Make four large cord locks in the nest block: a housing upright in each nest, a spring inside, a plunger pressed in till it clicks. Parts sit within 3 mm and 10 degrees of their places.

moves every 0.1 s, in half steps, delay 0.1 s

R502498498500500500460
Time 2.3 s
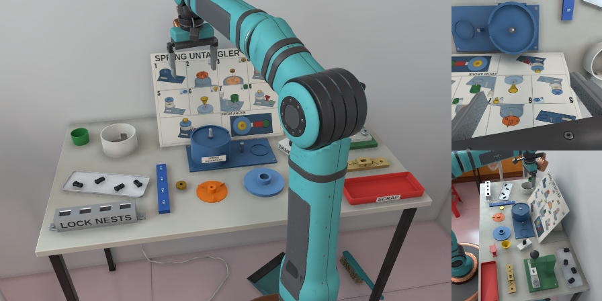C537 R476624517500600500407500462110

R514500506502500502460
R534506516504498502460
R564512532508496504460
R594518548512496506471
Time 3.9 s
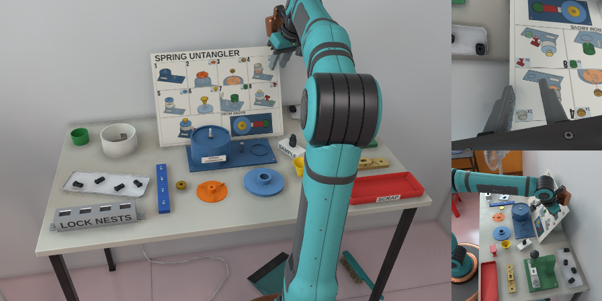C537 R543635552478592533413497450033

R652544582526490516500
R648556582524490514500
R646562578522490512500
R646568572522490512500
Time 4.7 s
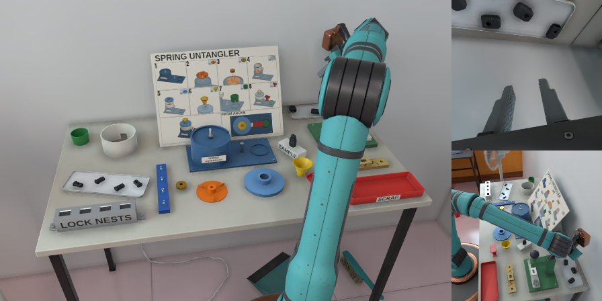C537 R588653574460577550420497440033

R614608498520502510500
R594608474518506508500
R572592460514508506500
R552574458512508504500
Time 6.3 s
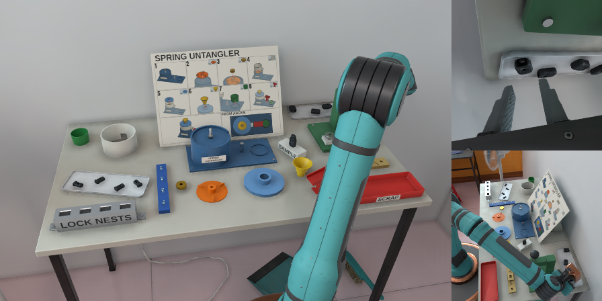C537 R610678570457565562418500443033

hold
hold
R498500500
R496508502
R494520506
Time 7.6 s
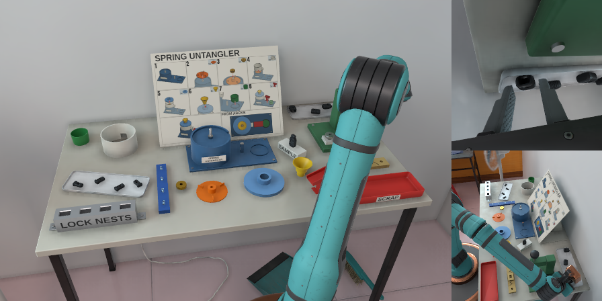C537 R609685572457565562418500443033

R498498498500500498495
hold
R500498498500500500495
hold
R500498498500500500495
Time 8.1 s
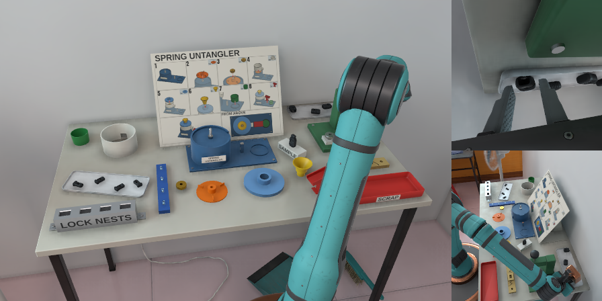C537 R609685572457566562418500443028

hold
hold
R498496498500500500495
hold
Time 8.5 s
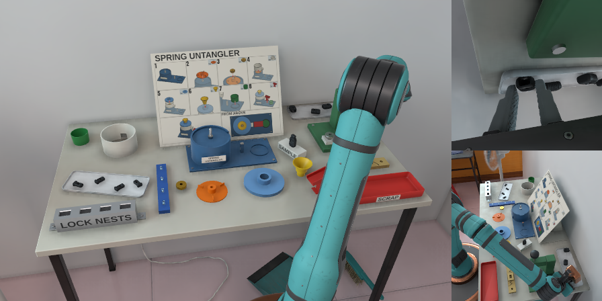C537 R609685572457566562418500443024

R500496498500500500495
R500496498500500500504
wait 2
R498482496
R498464496
R496446498500498498500
R494434498496498498500
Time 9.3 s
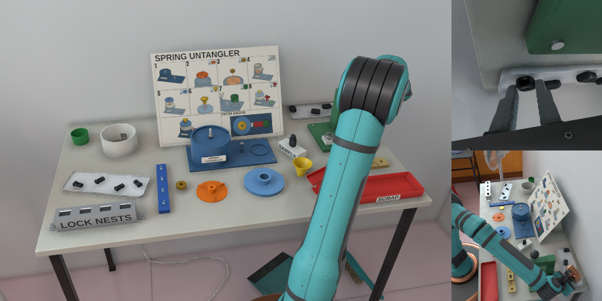C537 R609684572457566562418500443024

R486418500488494494500
R476402500480490488500
R452390500470486482500
R426386498462486476500
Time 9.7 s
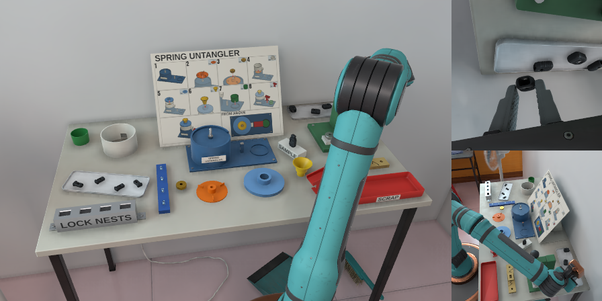C537 R608673572457570558419499441024

R394400488460490472500
R370418474462498470500
R354438454470504472500
R350456436478506478500
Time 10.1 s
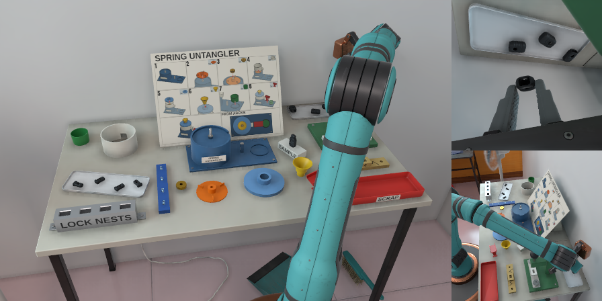C537 R594658571464584540423497437024

R354472414488508484500
R362484394496508490500
R372490378502508494500
R378496368502508496500
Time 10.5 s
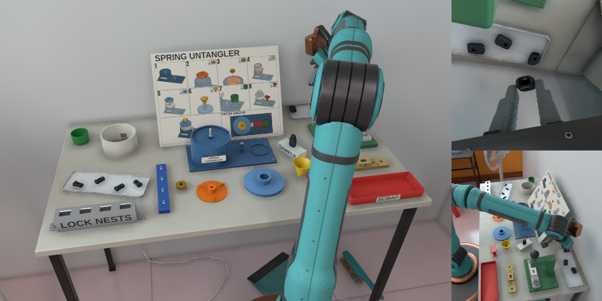C537 R572653560475591533420500440024

R376508372496510492500
R372520380486510488500
R368526382476510482500
R368526380470510480500
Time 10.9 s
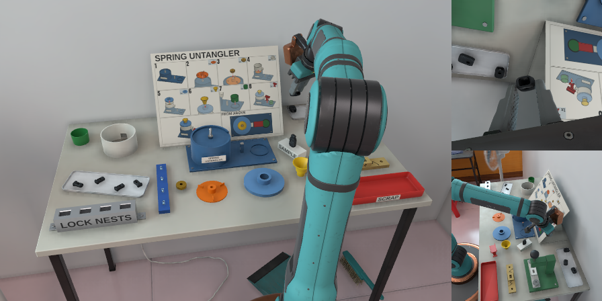C537 R554654541480592533417503444024

R372520372468510480500
R376514366466510480500
R378510362466510480500
R380506360464510480500
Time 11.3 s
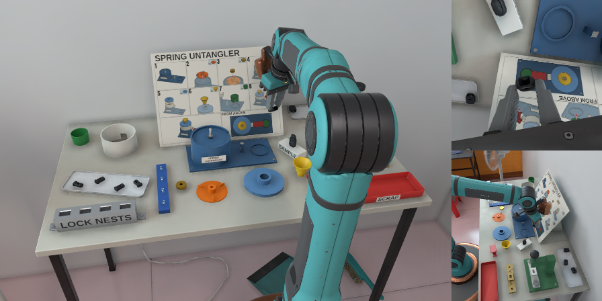C537 R532658521493598517414503448024

R380504360464508482500
R380504360464508482500
R378504362464508484500
R376506364464510484500
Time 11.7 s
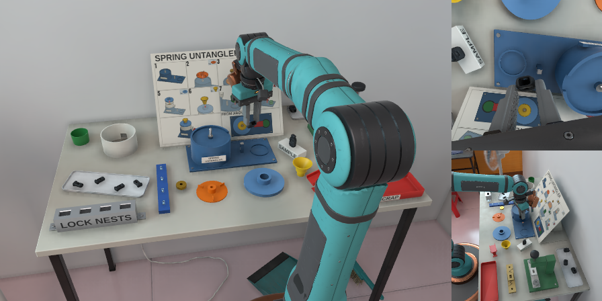C537 R514659500504600500412503452024

R370510372464510484500
R364516380464512486500
R358524388464516488500
R354528390464520490500
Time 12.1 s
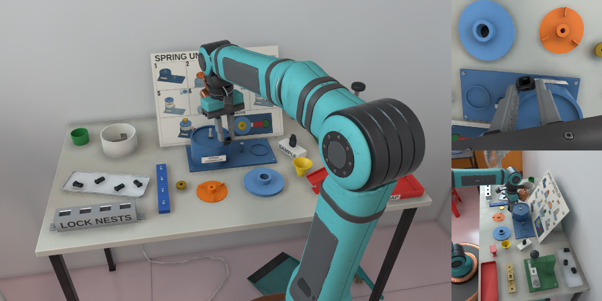C537 R494661481512598482410503456024

R352526390464522490500
R350522390464522490500
R350516390464522490500
R350514390464520492500
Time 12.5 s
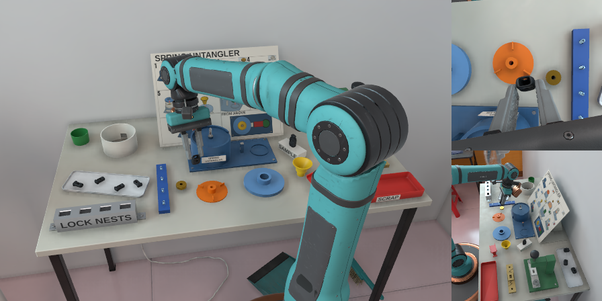C537 R475665467515593466407502464024

R350510388464520492500
R352508390466520494500
R364506398468518494500
R378506410470516496500
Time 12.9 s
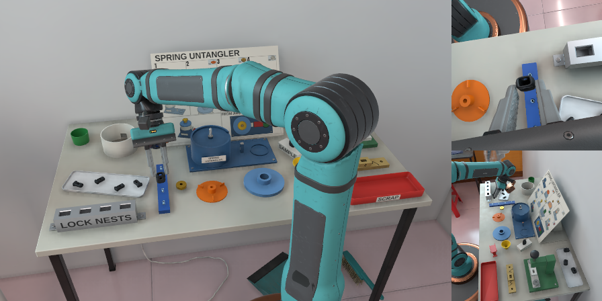C537 R453668451515585449404502474024

R402506428476514498500
R426504446482512500500
R454502466488508500500
hold
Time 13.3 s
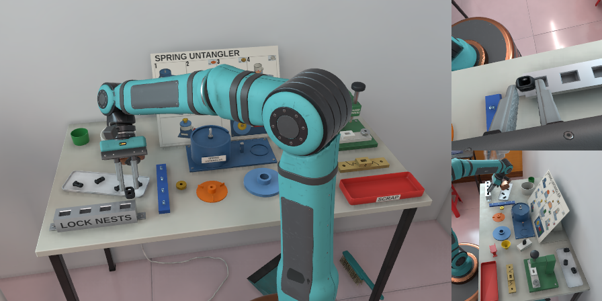C537 R436669438513577438402501481024

R490498492
hold
hold
hold
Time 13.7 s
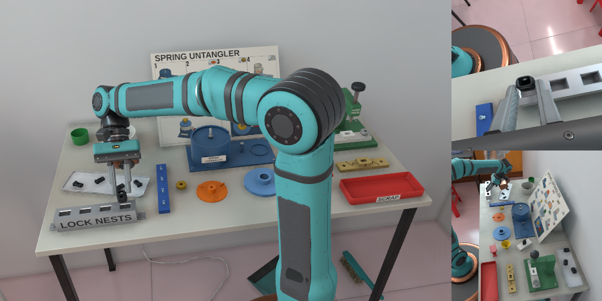C537 R433669436512575435402501483024

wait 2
R504498500
hold
R506498500
R504498500
hold
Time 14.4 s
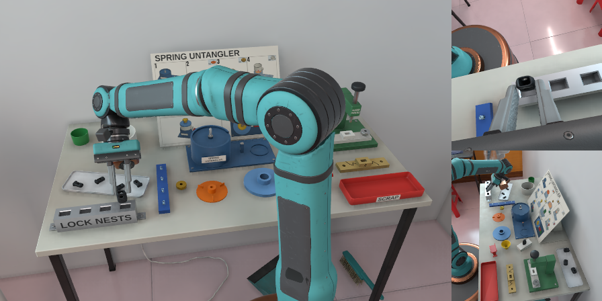C537 R433669436512575435402501483024

hold
R504510502
R506520504502500500500
R508526504
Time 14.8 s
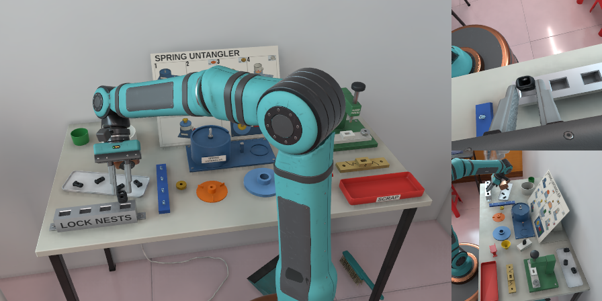C537 R434670436512575435402501482024

R506524502
R504520500
R502516500
R502514500
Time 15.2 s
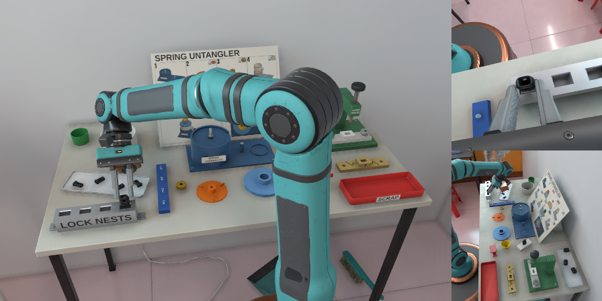C537 R434674437512576436402501483024

R502512500
R502510498
R502508498
hold
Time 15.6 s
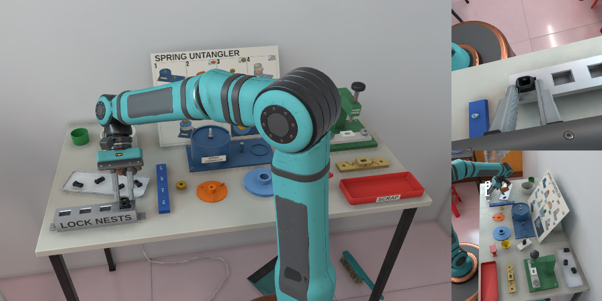C537 R434676437512576436402501483024

hold
hold
hold
R502498500500500500510
R502498500500500500509
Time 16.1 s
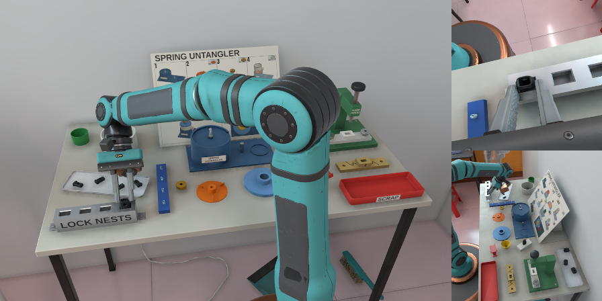C537 R434677437512576436402501483024

hold
hold
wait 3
R502486508
R500472518
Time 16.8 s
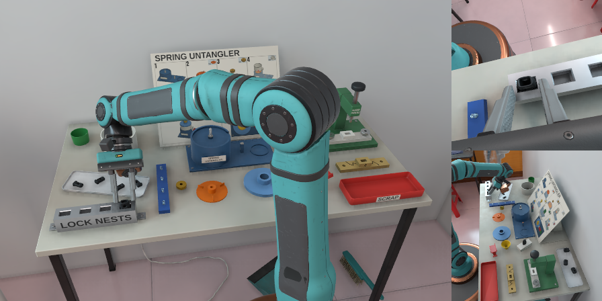C537 R434677437512576436402501483033

R504458532502500502500
R512450546
R536446566506500502500
R562446586510502502500
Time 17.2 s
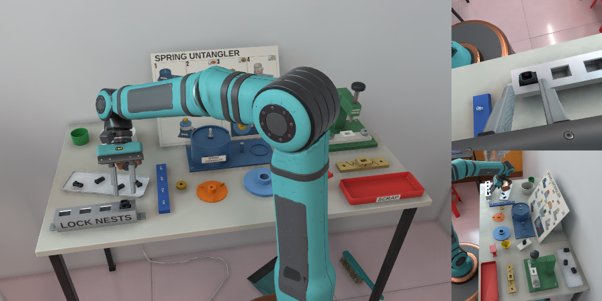C537 R434672441512576436402501482033

R590448604516502502500
R612452616520502504500
R626458622522500504500
R634464624524500504500
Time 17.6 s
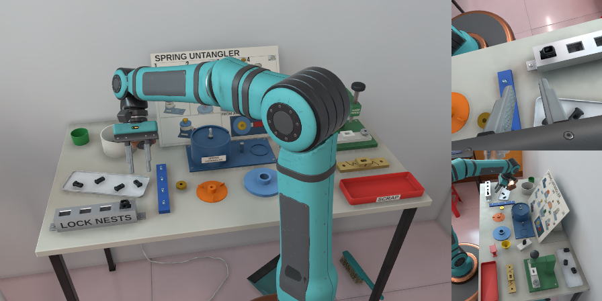C537 R445665455510580441401500484033

R638468624524500504500
R640470624526500502500
R642472624526500502500
R642474624526500502500
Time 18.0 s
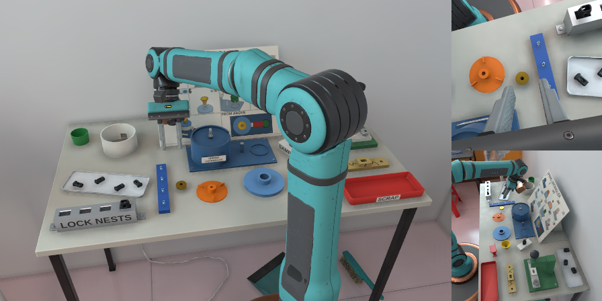C537 R467659476507588452401500484033

R644478622526500502500
R644486622528500504500
R646496620530500502500
R648506618532498504500
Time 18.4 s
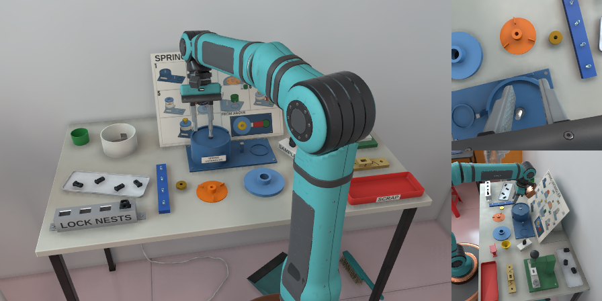C537 R488656495505593464401499485033

R654514614538496504500
R658518606544496504500
R664518596554494506500
R668516588562494506500
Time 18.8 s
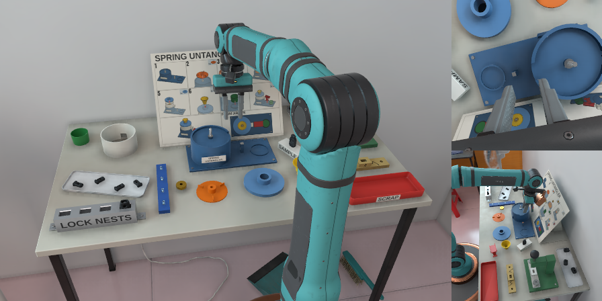C537 R507658510503598479401499484033

R670514584568492508500
R670514584570492510500
R668516586572494512500
R664518590572494512500
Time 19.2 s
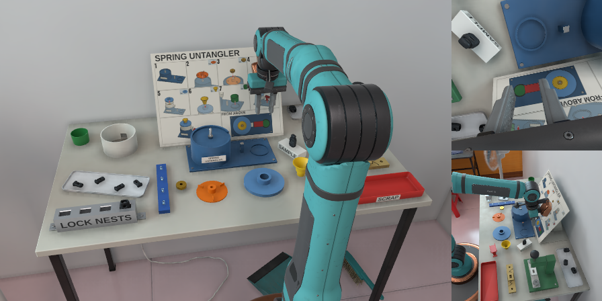C537 R535661525497599515402500480033

R652526602568498512500
R636536618564502510500
R604552636556506510500
R572562648552510508500
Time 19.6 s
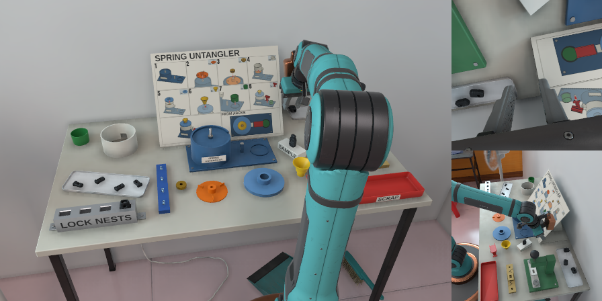C537 R557665541489588547402499478033

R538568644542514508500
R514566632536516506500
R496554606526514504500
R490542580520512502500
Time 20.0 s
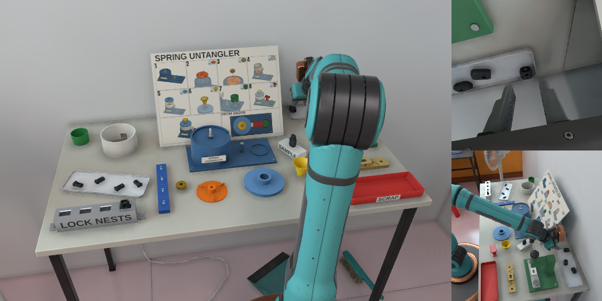C537 R564675562489575565401499484033

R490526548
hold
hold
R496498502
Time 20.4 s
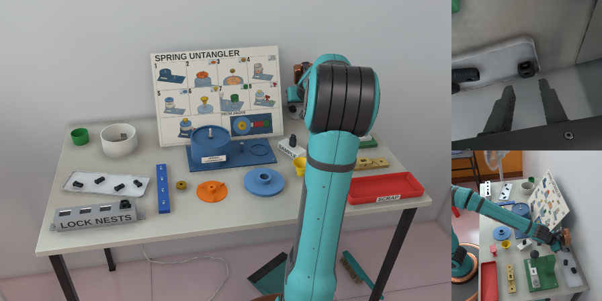C537 R563680570491571570401499489033

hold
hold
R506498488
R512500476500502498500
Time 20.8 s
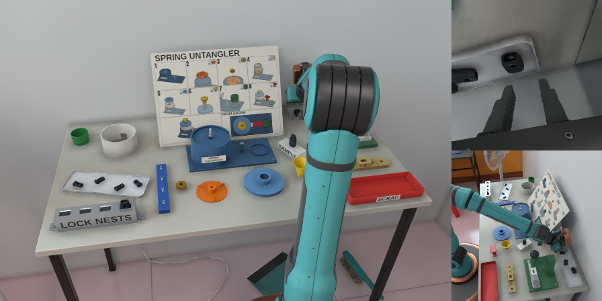C537 R562680571492571570401499489033

R518502466
R516502466500504498500
R512506474
R508506486
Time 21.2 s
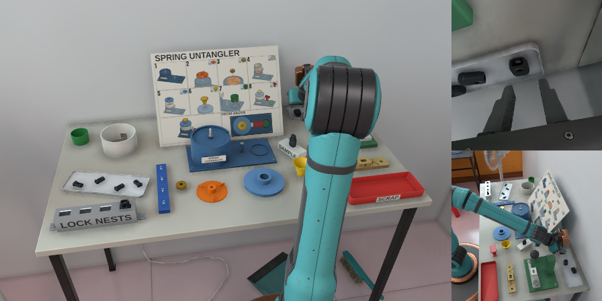C537 R565680566493571570401500490033

R504508492
R502510496
R500514496
R500516498
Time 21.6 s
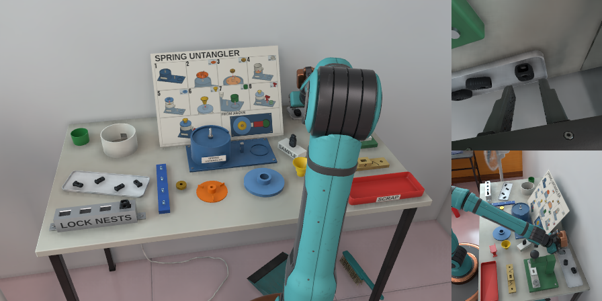C537 R565682565493571570400500490033

R498518498
R498516498
R498512498
hold
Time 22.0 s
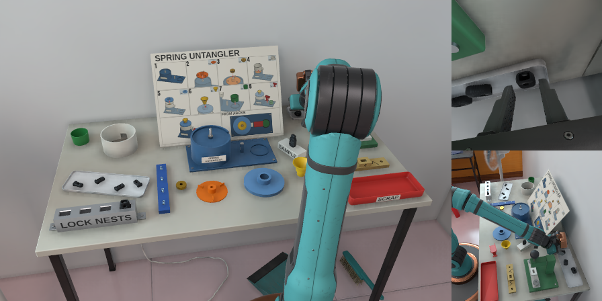C537 R565685565493571570400500490033

R500500498
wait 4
R498496496
R496496496
hold
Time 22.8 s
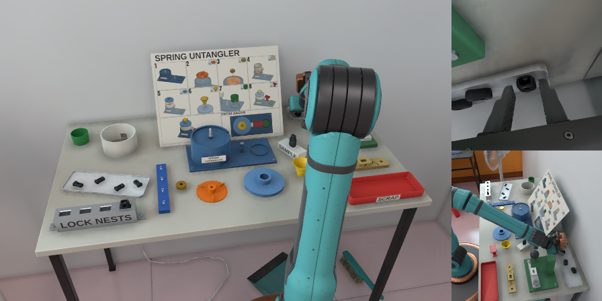C537 R565686565494571570400500490033

hold
hold
hold
R500498498502500500495
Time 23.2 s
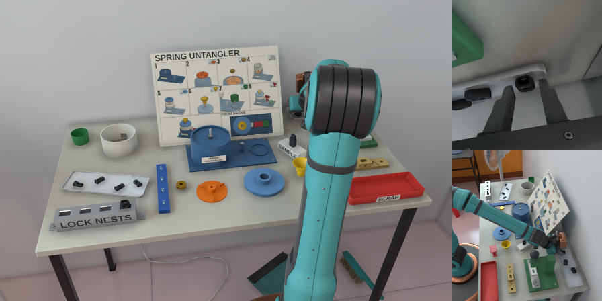C537 R565685565494571570400500490033

hold
R500498498502500500495
hold
R500496498500500500495
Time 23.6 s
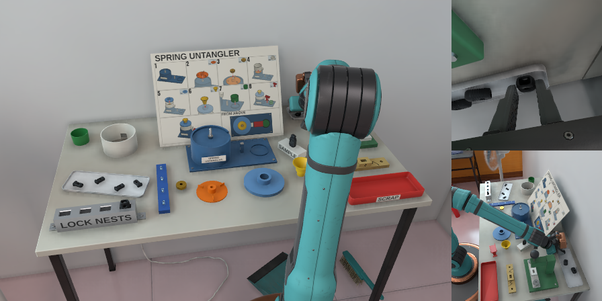C537 R565686565493570571400500490024

hold
R500496498500500500495
hold
R498498498500500500504
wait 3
R500480498
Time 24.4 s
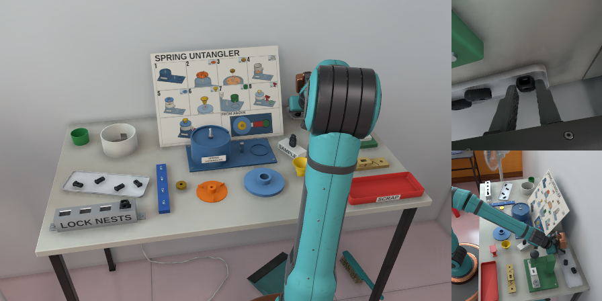C537 R565686565493571570400500490024

R500464496
R502446492498500500500
R502436484496498500500
R502428462488498498500
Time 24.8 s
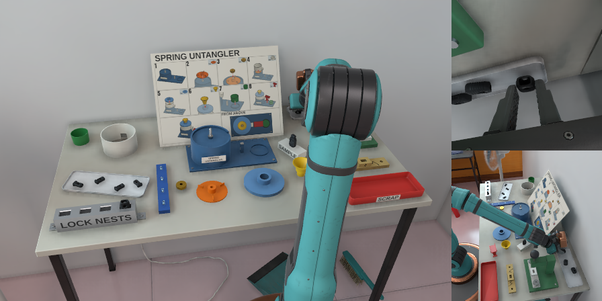C537 R565681565493571570400500490024

R498420434478496496500
R484414400466496494500
R466414374458496492500
R440424362454498492500
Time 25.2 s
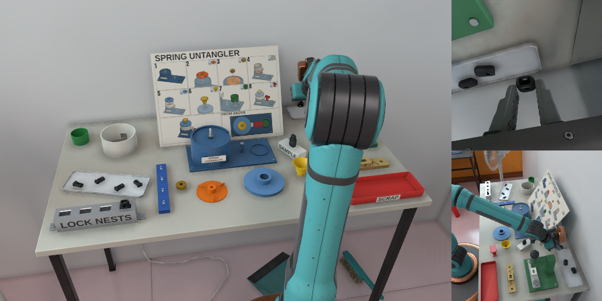C537 R564670555493578562401500488024

R414436366454500490500
R382458388460502492500
R354476416470502494500
R336490440
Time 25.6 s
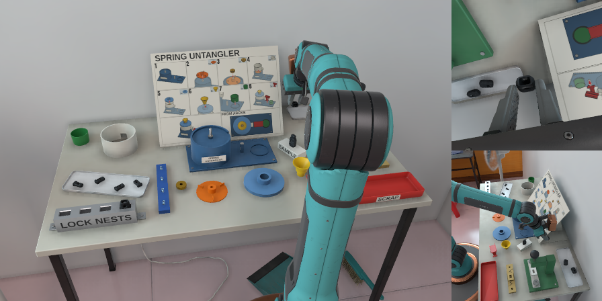C537 R554661538496589545401502488024

R326496454490502500500
R322500458494502500500
R320502458494502502500
R320500452488500500500
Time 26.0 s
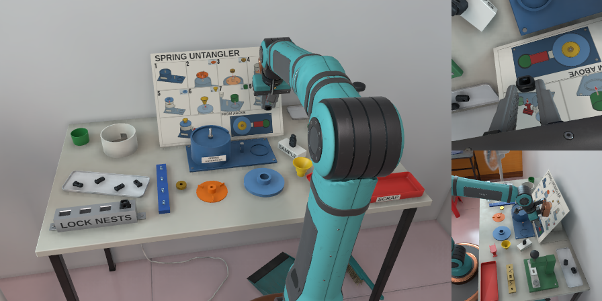C537 R526660530499593537401503489024

R322498444478498500500
R326490432470498500500
R330486422466496500500
R334486410462496498500
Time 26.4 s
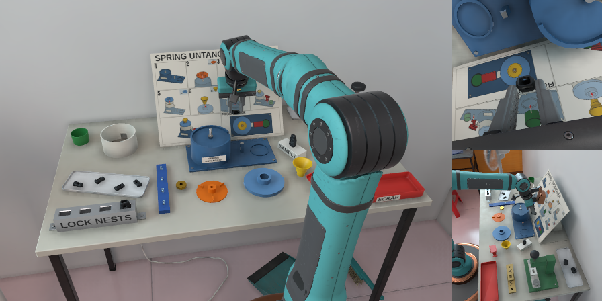C537 R503660523500595530401503489024

R338488400460496498500
R344494390458498496500
R348500382458498496500
R354506376458498496500
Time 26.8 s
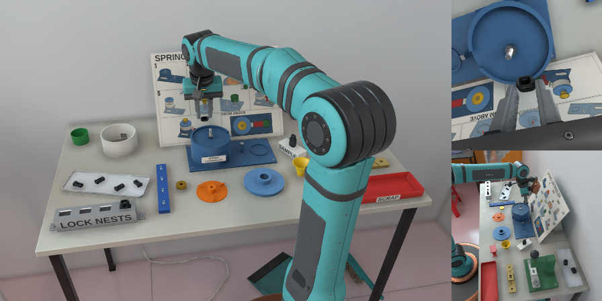C537 R477658507502600509401503487024

R358510372458498496500
R362514368456498498500
R364518366456498498500
R364520364456498498500
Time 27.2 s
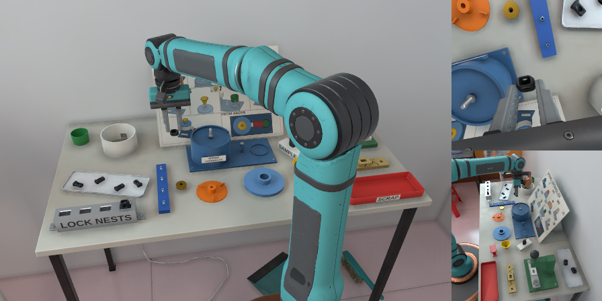C537 R458659491504599491401503486024

R364520364456498496500
R366520364456498496500
R366520364454498496500
R366520366456498496500
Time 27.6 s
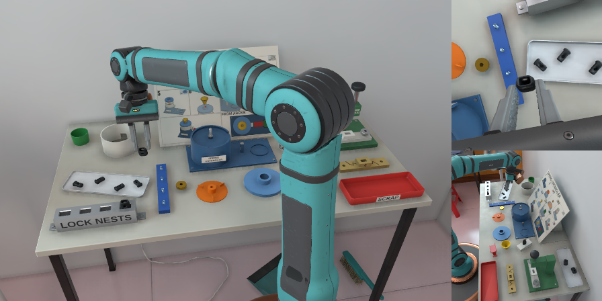C537 R438662471507595470401502485024

R366520366456498496500
R368522366456498496500
R372522368456500496500
R382522378460500496500
